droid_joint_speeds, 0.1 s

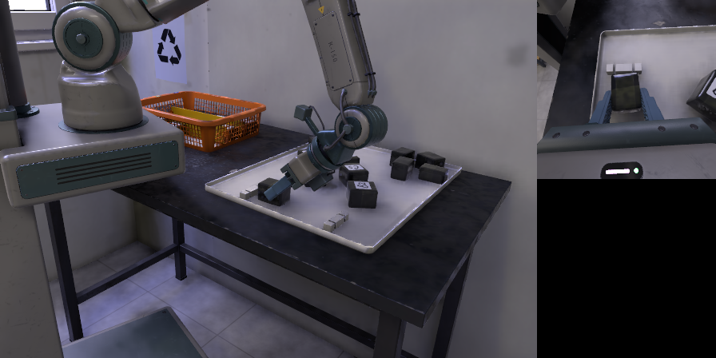R joints 33 57 -22 105 32 71 -7, 321 -227 32, -25 66 -71, 94 34 0, 41. Torso joints 522. Base. Camera -158 -853 379, 54 75 -38, 82 -58 3

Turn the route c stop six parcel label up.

[0.00, -0.05, -0.01, 0.06, 0.03, -0.06, 0.00, 0.65, 0.001, 0.000, 0.000, 0.00]
